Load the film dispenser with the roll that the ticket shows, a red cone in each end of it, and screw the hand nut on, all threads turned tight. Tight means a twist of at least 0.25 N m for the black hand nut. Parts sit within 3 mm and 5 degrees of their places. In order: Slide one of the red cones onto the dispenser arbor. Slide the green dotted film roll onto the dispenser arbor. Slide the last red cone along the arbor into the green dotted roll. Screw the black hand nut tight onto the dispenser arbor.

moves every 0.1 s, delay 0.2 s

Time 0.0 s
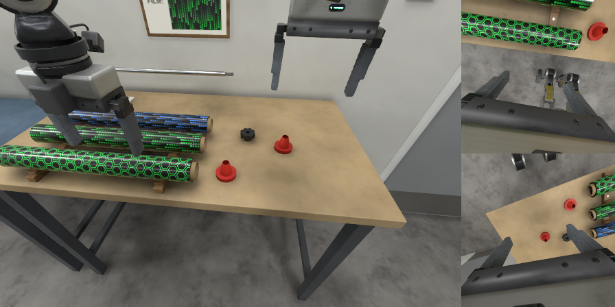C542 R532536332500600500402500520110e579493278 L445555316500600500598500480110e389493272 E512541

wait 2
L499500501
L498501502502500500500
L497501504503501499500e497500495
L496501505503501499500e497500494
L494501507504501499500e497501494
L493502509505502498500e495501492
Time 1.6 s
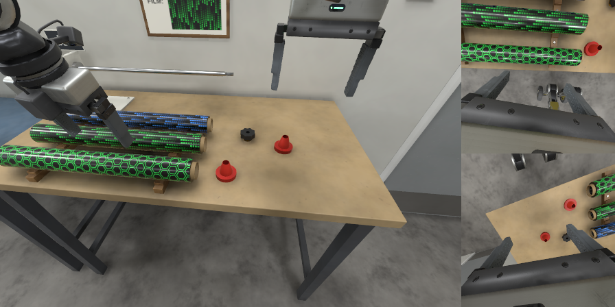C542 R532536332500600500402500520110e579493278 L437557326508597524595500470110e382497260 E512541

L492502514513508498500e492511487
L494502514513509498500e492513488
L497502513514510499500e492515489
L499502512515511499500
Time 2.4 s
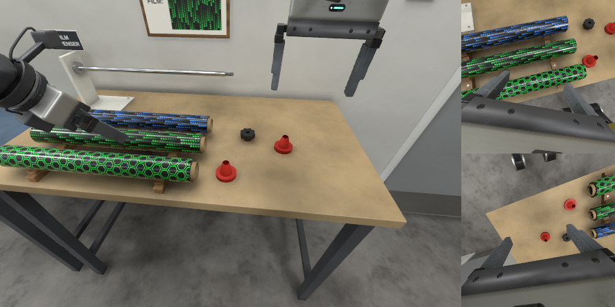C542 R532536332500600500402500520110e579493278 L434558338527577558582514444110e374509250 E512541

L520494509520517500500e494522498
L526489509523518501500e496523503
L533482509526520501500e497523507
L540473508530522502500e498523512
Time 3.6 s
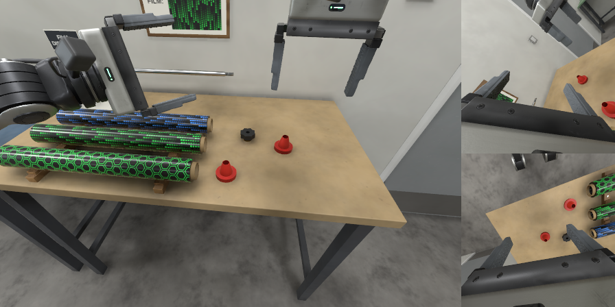C542 R532536332500600500402500520110e579493278 L490518331591488540515599497110e377532273 E512541

L542491435550527509500e521482531
L534503435549527509500e520478527
L526515438548527510500e522475524
L517526444546527511500e522473520
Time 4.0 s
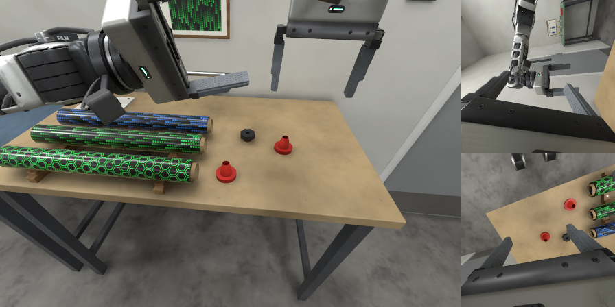C542 R533536332500600500402500520110e579493279 L507513307599488495513582556110e386525287 E512541

L509534453544527512500e523469516
L501540463542526513500e522467511
L494543473539525514500e521467507
L487544484536524514500e520467503
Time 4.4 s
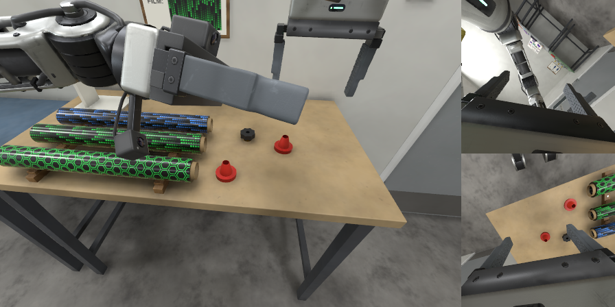C542 R532536332500600500402500520110e579493278 L513527282585528456538527589110e396512294 E512541

L482542495534523515500e519467499
L479538503532522516500e519469497
L477532510529520517500e518470495
L475527516526517517500e516472492
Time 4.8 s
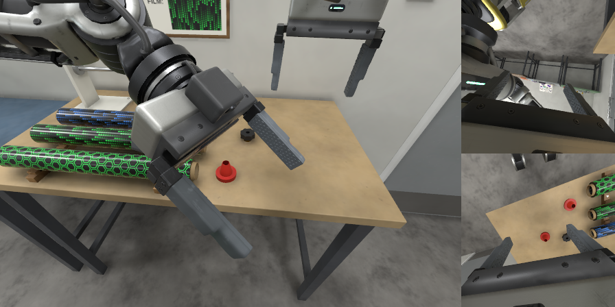C542 R533536332500600500402500520110e579493278 L506546279557569456566494575110e404498295 E512541

L474521519524515516500e515475491
L475516521521514516500e513477491
L476511522518512515500e513479490
L478506521516510513500e511482490
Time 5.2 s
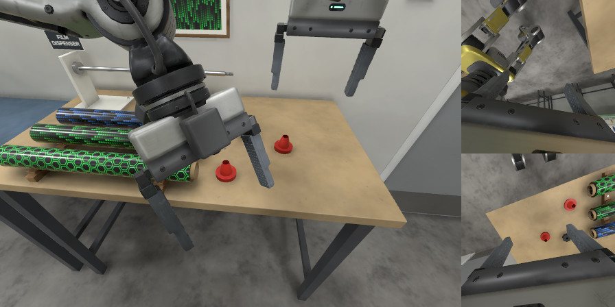C542 R532536332500600500402500520110e579493278 L495556287527593475584489553110e410487291 E512541

L480503519514508512500e509485491
L483501516511506511500e508488492
L487500513508505509500e507491494
L491499510506504506500e505493495
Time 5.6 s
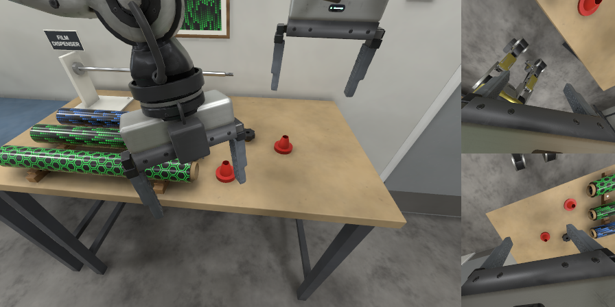C542 R533536332500600500402500520110e579493278 L486557295507600493592496540110e414480287 E512541

L494499507504502504500
L497499503502501502500
hold
hold
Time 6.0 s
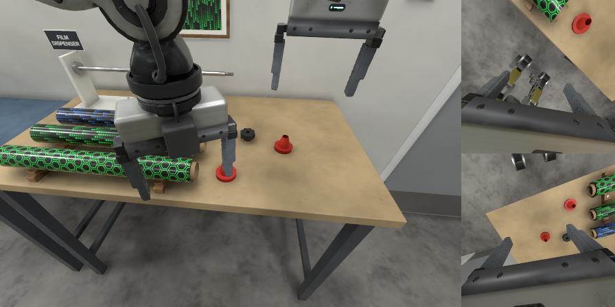C542 R532536332500600500402500520110e579493278 L483557298500600500593500536110e416478286 E512541

E499501
E486511
E466527
E451539
E455536
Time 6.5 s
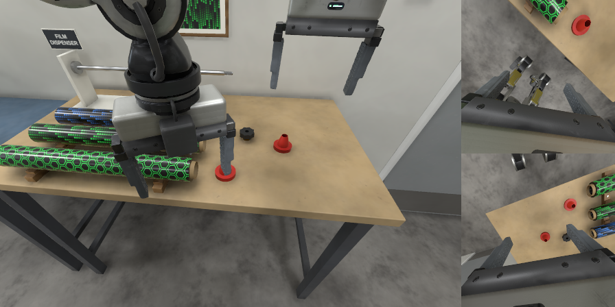C544 R527535334500600500401500515110e577492283 L479556298500600500591500541110e413477282 E509544

hold
hold
hold
hold
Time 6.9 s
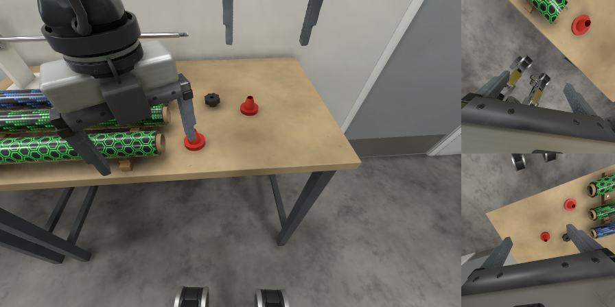C551 R511533339500600500400500500110e568489296 L469554296500600500584500554110e406475270 E500551

hold
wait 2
B501500505
B502500517
B504500528
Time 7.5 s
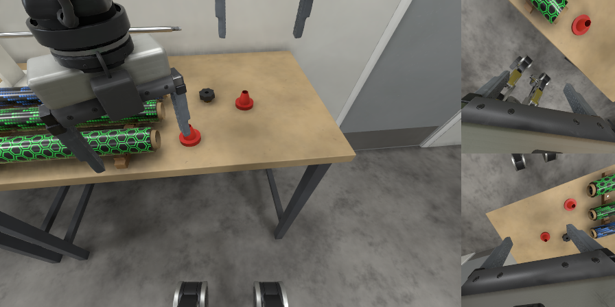C551 R510533339500600500400500499110e567489296 L469553295500600500584500555110e406475269 E500551

R499500500 L499500500 B504500529
B503500517
B506500504
L501500500 B516500499
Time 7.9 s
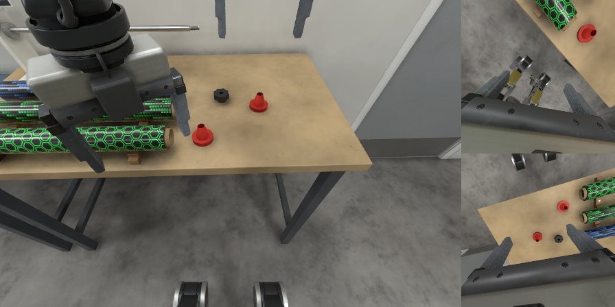C551 R510533339500600500400500499110e567489296 L469554295500600500584500555110e406475269 E500551

B529500499
L500501502500500500500 B541500500
B550500500
B557500500
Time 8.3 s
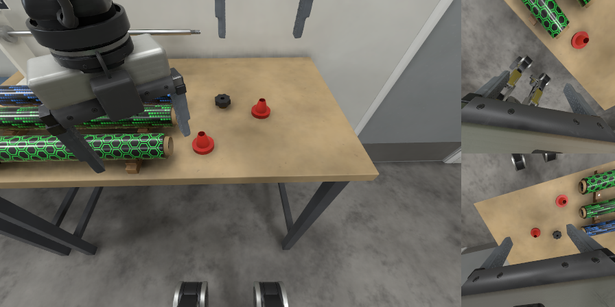C551 R510532339500600500400500499110e567489294 L469553295500600500584500555110e406475266 E500551

B561500501
B562500501
B559500500
L500500500 B554500500
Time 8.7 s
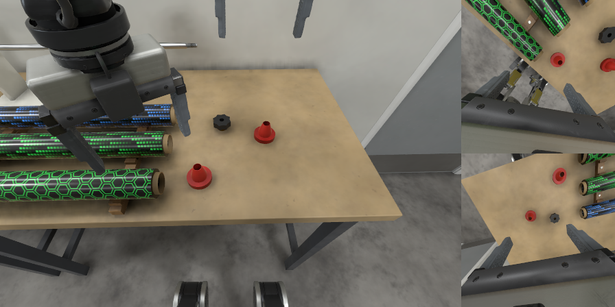C551 R510533339500600500400500499110e567489293 L469553295500600500584500555110e406475265 E500551

B546500500
B536500501
B524500500
B511500500
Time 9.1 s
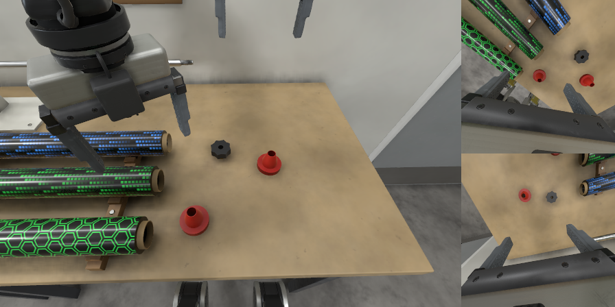C551 R510533339500600500400500499110e567489294 L469554295500600500584500555110e406475267 E500551

B503500505
B503500513
B504500516
B503500510
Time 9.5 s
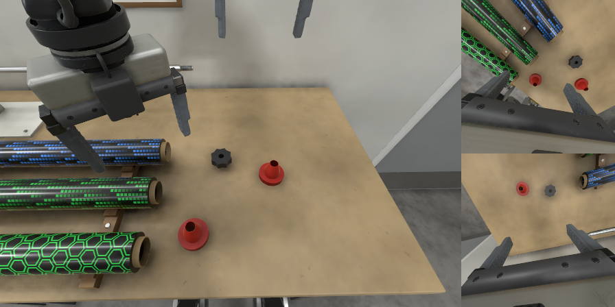C551 R510532339500600500400500499110e568489296 L469553296500600500584500555110e406475269 E500551

hold
hold
hold
hold
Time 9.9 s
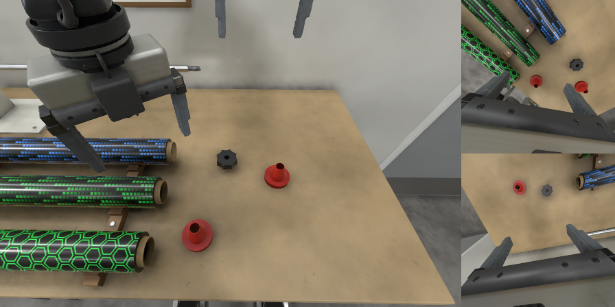C551 R510533339500600500400500499110e567489296 L469553296500600500584500555110e406475269 E500551

hold
R502504496500500500475 L501501499500498500475
R504510491 L503502497500495500500e500503504
R508520483 L505504494500491500500e500504506
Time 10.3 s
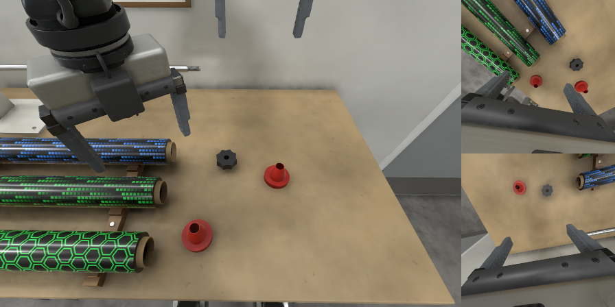C551 R511534338500600500400500499085e568489296 L469554295500600500582500557093e406475269 E500551

R512528476 L506506492500487500500e504499504
R514533471 L508506490500484500500e510494500
R515535469 L509507489500483500500
R515537468 L509507489500482500500e510495502
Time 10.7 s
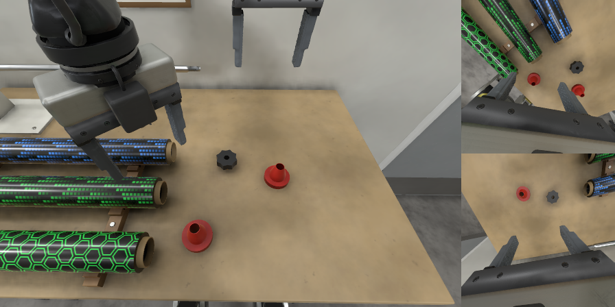C551 R515545328500600500400500499085e579492294 L472556292500600500571500570085e408475270 E500551

R515538468 L509507490500482500500e509499506
R514540471 L509507490500483500500
R512542475 L509508489500483500500
R508542483e508514502 L510507489500482500500
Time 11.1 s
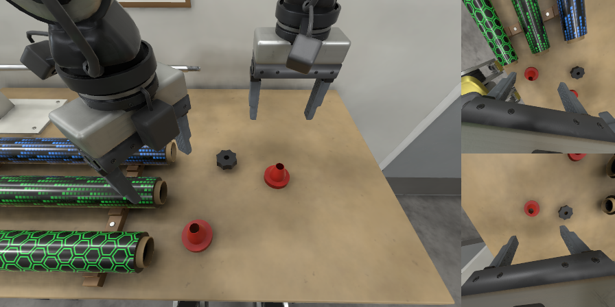C551 R522562315500600500400500499085e589497292 L476559287500600500550500587085e413473272 E500551

R504540492e502513505 L509507490500482500500
R501530497 L509508490500482499500
R500518499 L509509490500482499500e515495502
R500508500 L509513489500483500500e516499507
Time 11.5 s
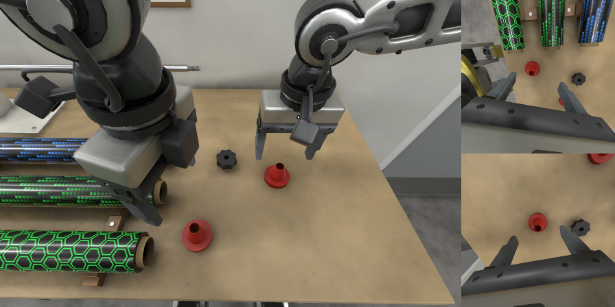C551 R524579310500600500400500499085e591503294 L480563282500600500521500598085e420468271 E500551

R500502501 L508519489500484500500e522499508
L506529493500488500500e529499510
L503536497500494500500e534502512
L501529499e527503510
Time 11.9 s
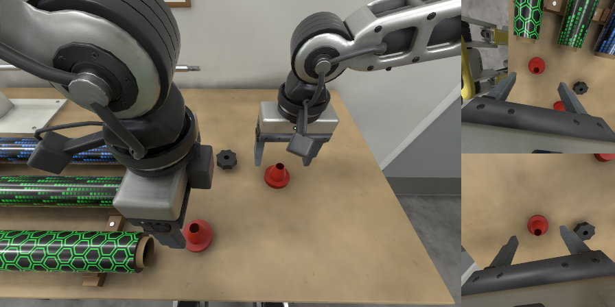C551 R524580310500600500400500499085e591504294 L483571279500600500501500600085e430468274 E500551

L501517499500499499500
L500508499
L500502500500500500500
hold
